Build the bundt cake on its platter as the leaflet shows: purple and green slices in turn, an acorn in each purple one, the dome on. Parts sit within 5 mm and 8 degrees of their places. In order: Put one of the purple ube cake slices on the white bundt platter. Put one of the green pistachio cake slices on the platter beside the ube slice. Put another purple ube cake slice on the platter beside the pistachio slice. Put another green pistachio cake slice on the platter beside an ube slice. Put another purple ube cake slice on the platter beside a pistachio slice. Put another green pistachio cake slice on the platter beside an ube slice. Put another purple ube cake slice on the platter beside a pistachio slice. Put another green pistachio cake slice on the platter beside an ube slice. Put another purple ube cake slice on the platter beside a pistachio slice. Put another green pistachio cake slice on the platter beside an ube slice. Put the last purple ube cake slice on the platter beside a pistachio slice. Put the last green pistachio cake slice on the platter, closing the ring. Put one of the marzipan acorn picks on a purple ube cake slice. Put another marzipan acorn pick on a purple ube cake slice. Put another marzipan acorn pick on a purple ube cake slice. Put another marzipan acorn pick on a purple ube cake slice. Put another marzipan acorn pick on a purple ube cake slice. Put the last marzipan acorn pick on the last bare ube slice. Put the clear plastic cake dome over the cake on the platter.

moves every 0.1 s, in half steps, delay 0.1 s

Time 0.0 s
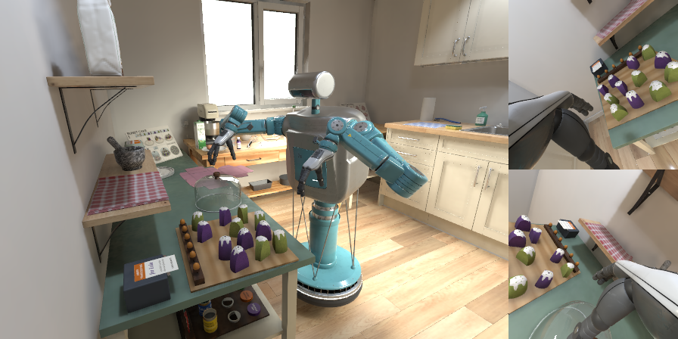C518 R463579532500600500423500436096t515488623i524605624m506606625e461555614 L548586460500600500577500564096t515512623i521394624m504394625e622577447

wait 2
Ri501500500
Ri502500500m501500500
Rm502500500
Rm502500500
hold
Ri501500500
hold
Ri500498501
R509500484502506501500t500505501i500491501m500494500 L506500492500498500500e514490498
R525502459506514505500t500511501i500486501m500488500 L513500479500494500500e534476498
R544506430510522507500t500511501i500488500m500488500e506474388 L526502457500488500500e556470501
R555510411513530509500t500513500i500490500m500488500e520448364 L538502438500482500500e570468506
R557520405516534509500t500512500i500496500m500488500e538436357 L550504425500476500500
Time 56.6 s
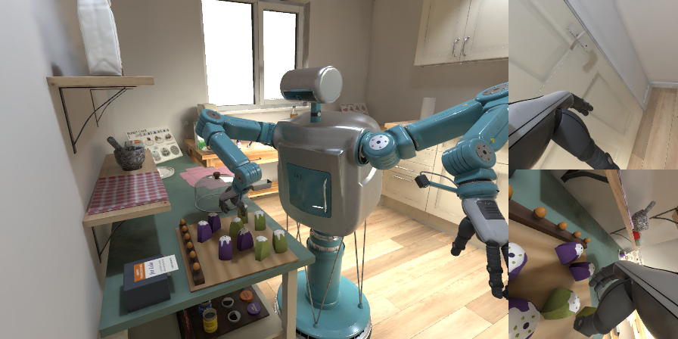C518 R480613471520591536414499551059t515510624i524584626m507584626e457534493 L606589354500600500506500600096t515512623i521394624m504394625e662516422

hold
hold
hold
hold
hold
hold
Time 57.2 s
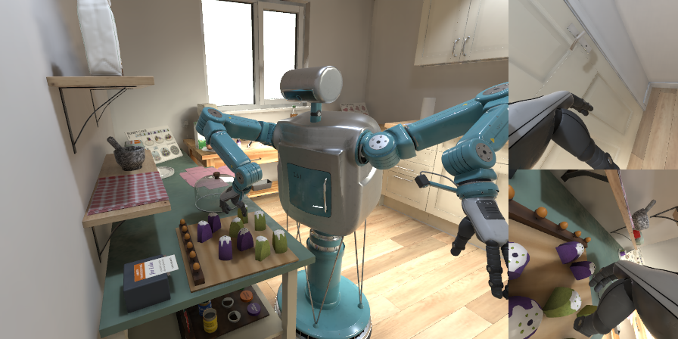C518 R480613470521591535414500551059t515510624i524584626m507584626e459532491 L606589354500600500507500600096t515512623i521394624m504394625e662516422

hold
R499500502
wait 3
Re496508502
Re487526508
R502502501e478548513
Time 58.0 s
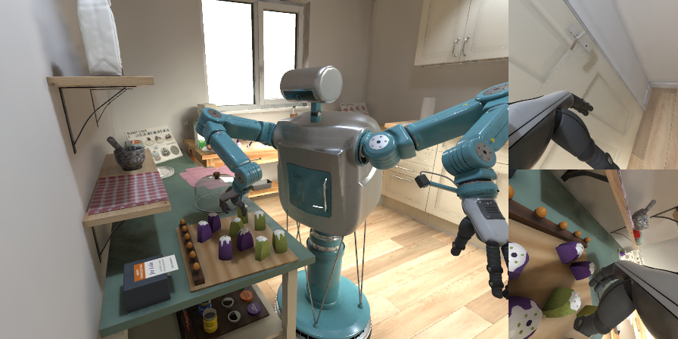C518 R480613470521591535414500551059t515510624i524584626m507584626e458532492 L606589354500600500506500600096t515512623i521394624m504394625e662516422

Re477558515
Re483548513
R498500499
hold
hold
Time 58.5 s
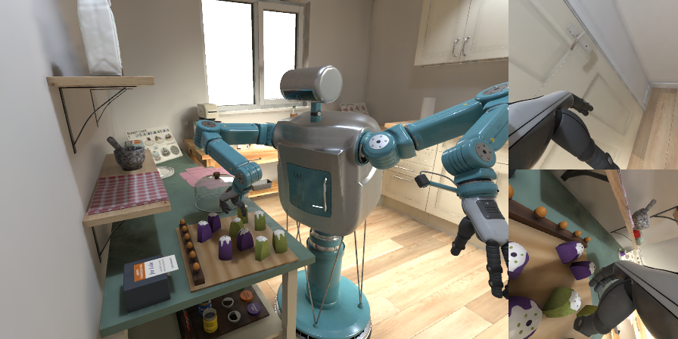C518 R480613471521591535414500551059t515510624i524584626m507584626e454543495 L606589354500600500507500600096t515512623i521394624m504394625e662516422

hold
hold
R502518501500502500500e504500495
R502536501e507502488
R500554500e513500479
R498562499t500503500i500498500m500497500e514508478
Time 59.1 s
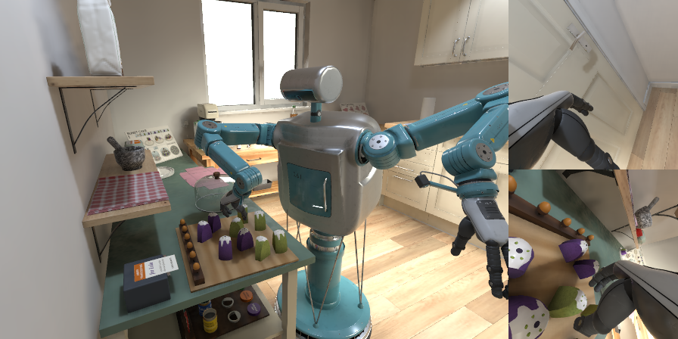C518 R480619471521591535415500552059t515510624i524584626m507584626e455543494 L606589354500600500506500600096t515512623i521394624m504394625e662516422

R500550500t500505500i500495500m500495500e509516484
R502534501t500505500m500495500
R500516500t500505500i500495500m500494500
R500506500t500504500i500495500m500494500
Rt500499500i500495500m500494500
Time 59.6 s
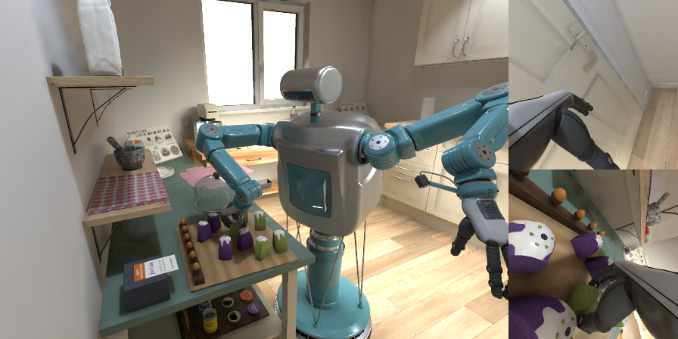C518 R480629471521591535415500552048t515514624i524578626m507577626e457547490 L606589354500600500507500600096t515512623i521394624m504394625e662516422

Rt500502500i500499500m500498499
Rt501508499i500499499m500498498
Rt501513498i499498499m500497498
Rt501512499i499497500
Ri499494500m500494499
R500496500
R498476499i500494499
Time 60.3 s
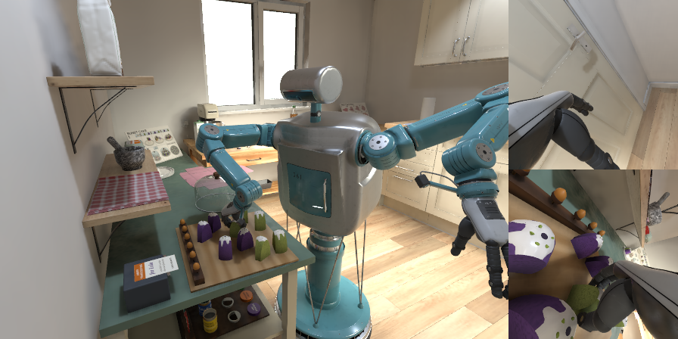C518 R480629471521591535415500552044t515517624i523577626m507576625e457547490 L606589354500600500507500600096t515512623i521394624m504394625e662516422

R494454501500498500500t501510499
R480430510500486500500e499426522
R462418522500474500500e493412540
R441428536500460500500e484424563
R424452546501448498500
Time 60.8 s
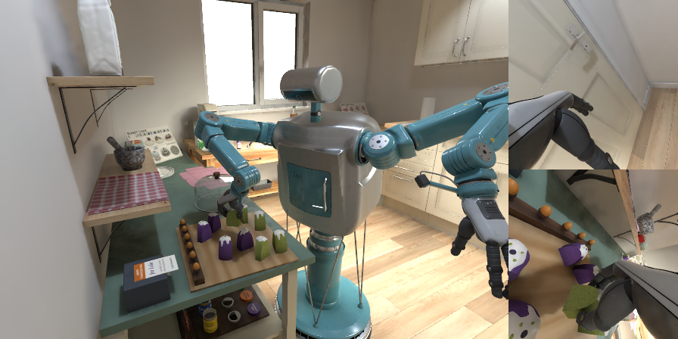C518 R474613474516592537408500540042t515518624i524575625m507575625e454530499 L606589354500600500506500600096t515512623i521394624m504394625e662516422

R413468551500442500500t500511498i500494499m499494499
R409482550500440500500
R405492549502438501500
R405498549502438501500e474518644
R408500551500436500500e482552670
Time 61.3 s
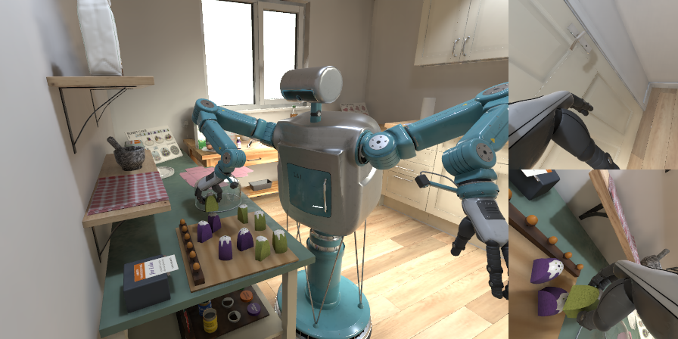C518 R452607486497591540400501492041t515519624i524575625m506574625e448525523 L606589353500600500507500600096t515512623i521394624m504394625e662516422

R410502558500434500500e503574693
R416502567499436502500e535582702
R427500576499436502500
R443500577500438500500
R453502577500440500500e610614640
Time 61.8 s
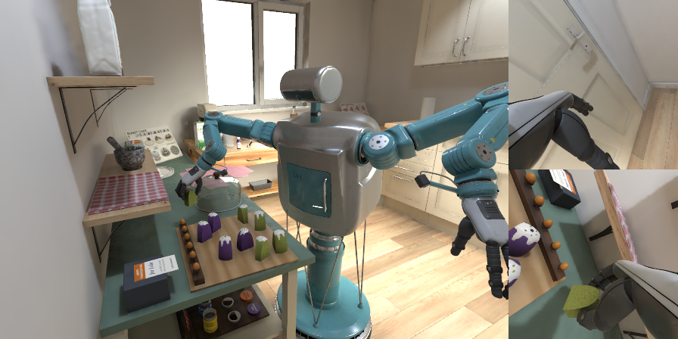C518 R427607504474592530426501433040t515519624i524574625m506573625e458550582 L606589354500600500507500600096t515512623i521394624m504394625e662516422

R458504581500442500500e612586604
R462502589500444500500e604544578
R465500588499444502500e584514554
R466498584499444502500e559488538
R467500582500446503500
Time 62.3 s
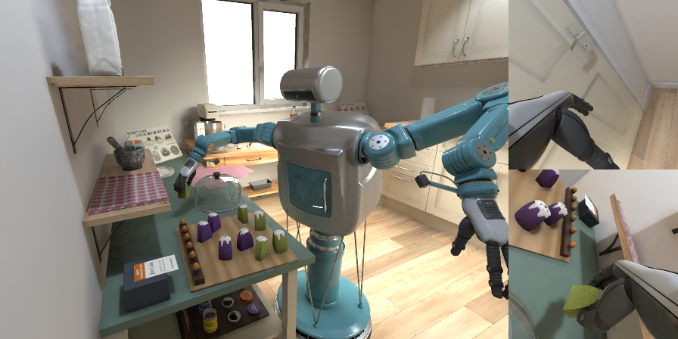C518 R417607523463592514465500406040t515519624i524574625m506573625e480562600 L606589354500600500507500600096t515512623i521394624m504394625e662516422

R469500576500450503500
R472500569500452500500
R477498552500460500500
R484498535500472500500
R491500518502486501500
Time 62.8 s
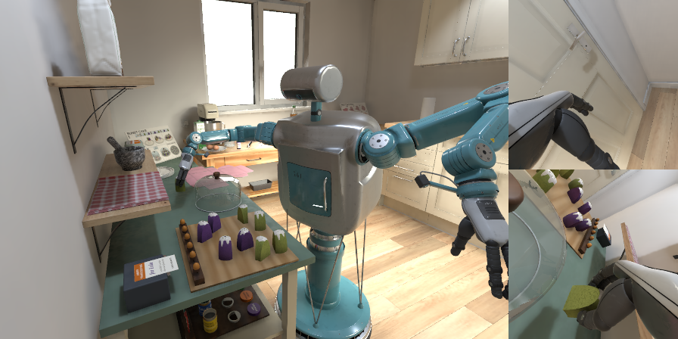C518 R408607543460592495511499401040t515519624i524574625m506573625e483561602 L606589354500600500507500600096t515512623i521394624m504394625e662516421

R498500506502494501500
hold
hold
R500500500
B499497500
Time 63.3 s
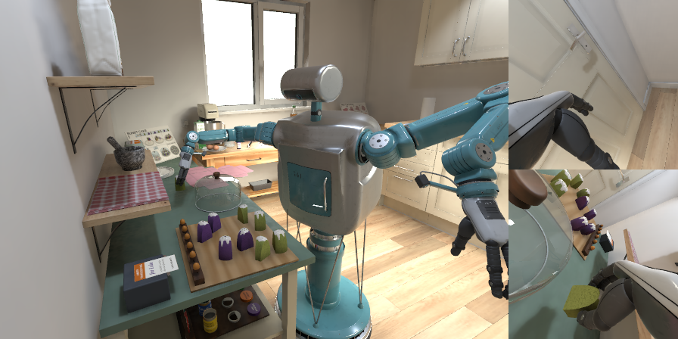C518 R408607544460591494516500401040t515519624i524574625m506573625e483561601 L606589354500600500507500600096t515512623i521394624m504394625e662516421

B498492500
B495484500
B493476500
B491468500
B489461500
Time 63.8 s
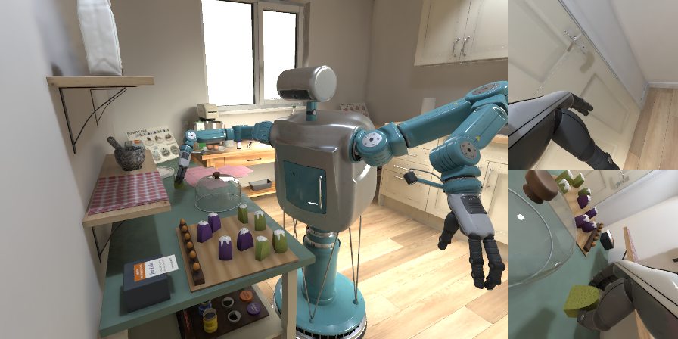C518 R404607552460591494515500401040t515519624i524574625m506573625e480561608 L602589361500600500507500600096t515512623i521394624m504394625e659516427

B487455500
B485450500
B483446500
B482442500
B482438500
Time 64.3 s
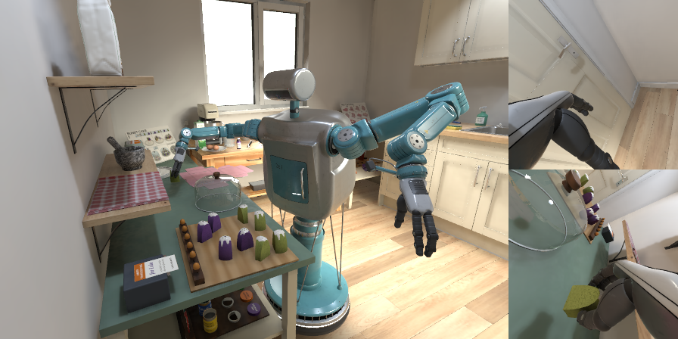C518 R391607577460591494515500401040t515519624i524574625m506573625e468561632 L589589387500600500507500600096t515512623i521394624m504394625e647516452

B482435500
B481435500
B481435500
B481435500
B481437500
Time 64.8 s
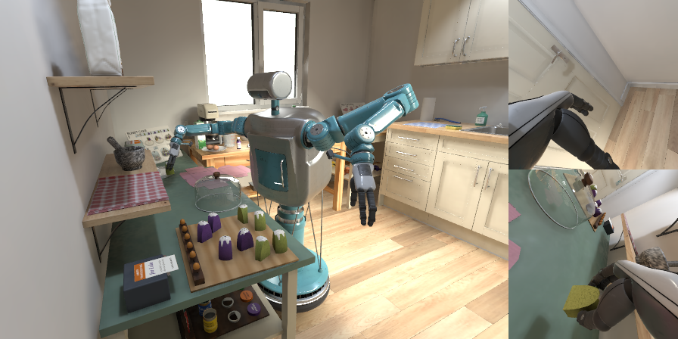C518 R374607611460591494515500401040t515519624i524574625m506573625e451561665 L572589421500600500507500600096t515512623i521394624m504394625e630516485

B482440500
B483443500
B485447500
B487453500
B488459500
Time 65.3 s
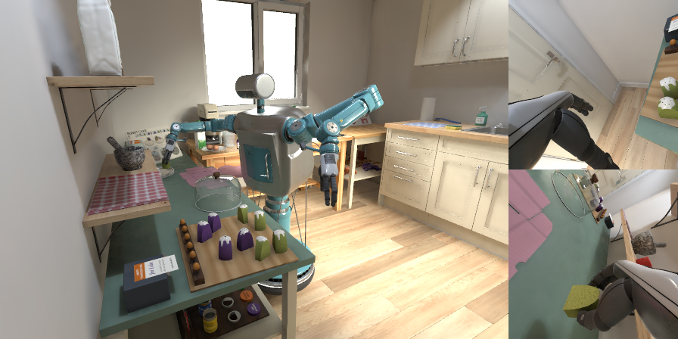C518 R358607641460591494515500401040t515519624i524574625m506573625e435561696 L557589451500600500507500600096t515512623i521394624m504394625e614516516

B489465500
B492472500
B494480500
B496488500
hold
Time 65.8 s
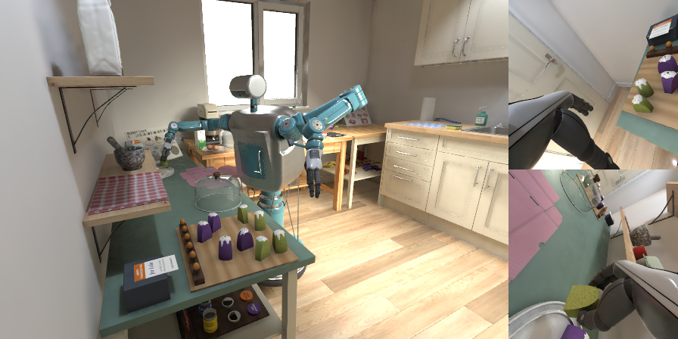C518 R350607656460592494515500401040t515519624i524574625m506573625e426561713 L549589466500600500507500600096t515512623i521394624m504394625e605516533

hold
hold
hold
hold
hold
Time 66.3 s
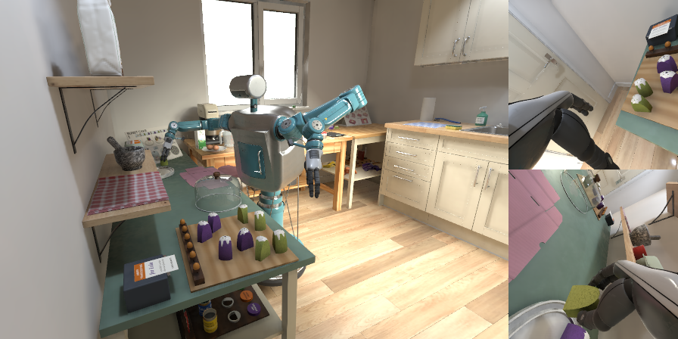C518 R351607656460591494515500401040t515519624i524574625m506573625e426561714 L549589466500600500507500600096t515512623i521394624m504394625e605516534

hold
R482496504500492500500
R462494507500484500500
R442496507500478500500t499510499i499495500m501496500
R434498509500474500500
R440498508502476501500
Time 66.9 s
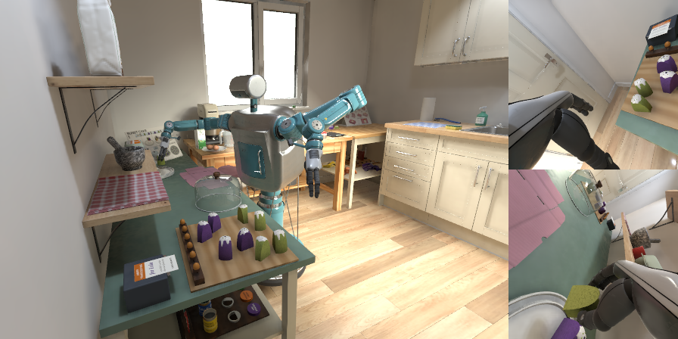C518 R343607658461592489525500403040t515519624i524574625m506574625e418559710 L549589466500600500507500600096t515512623i521394624m504394625e605516534

R455498504502482501500
R473498503502488501500
R486500502
hold
hold
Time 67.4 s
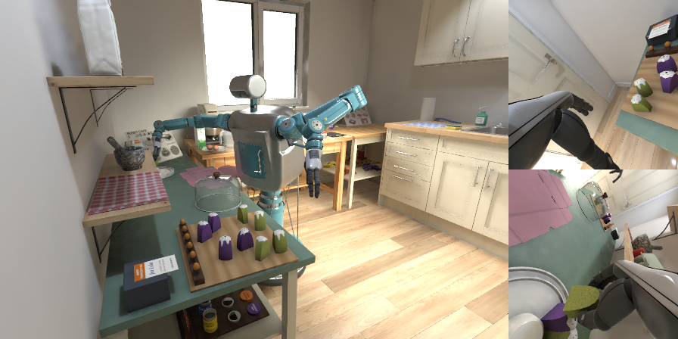C518 R333606658463591484540500408040t514519624i524574626m507574626e406553700 L549589466500600500507500600096t515512623i521394624m504394625e605516534

Rt501510498m499495498
hold
hold
R502514501494502501500
R503534502490502503500
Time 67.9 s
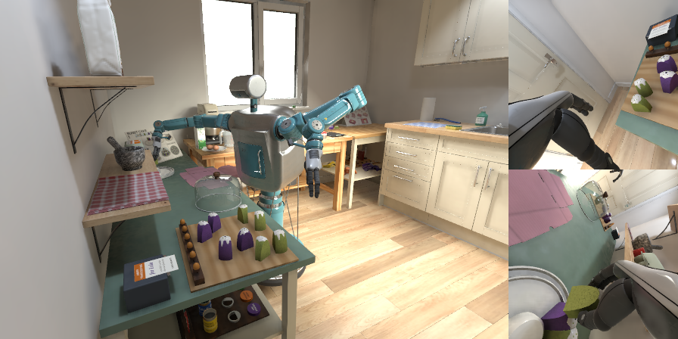C518 R333606658462591484539500408039t514519624i523574626m507574625e406553700 L549589466500600500507500600096t515512623i521394624m504394625e605516534

R503552502493502502500
R500562503
R499566502
R496562502
R496546502
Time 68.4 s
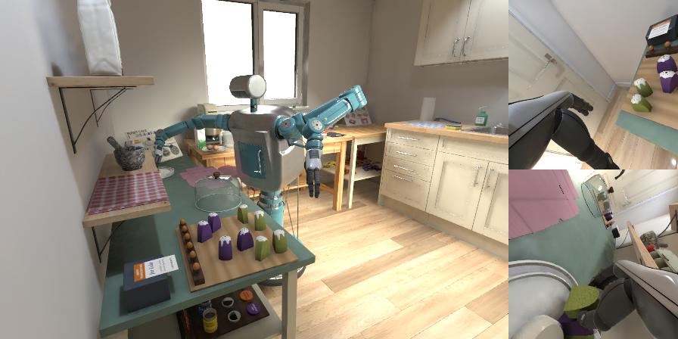C518 R333622659461590481538497408039t514520624i523574626m507574625e405554698 L549589466500600500507500600096t515512623i521394624m504394625e605516534

R499528502t501507499i500497500m500496500
R500514500t500502500i500499500m500499500
Rt500499500i500501500m500501500
R500502500t500499500i500501500
Rt500498500i500502500m500502500
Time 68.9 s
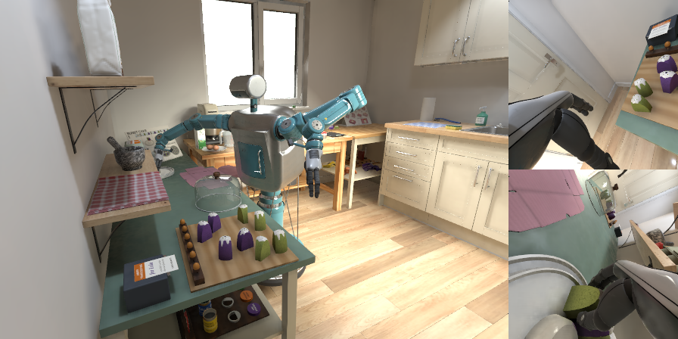C518 R333627659461590481538497408042t514518624i524575626m507575626e402554695 L549589466500600500507500600096t515512623i521394624m504394625e605516534

Rt500498500i500502500m500502500
Rt500495500i500505500m500506500
Rt501494500i500505500
Rt501496500
hold
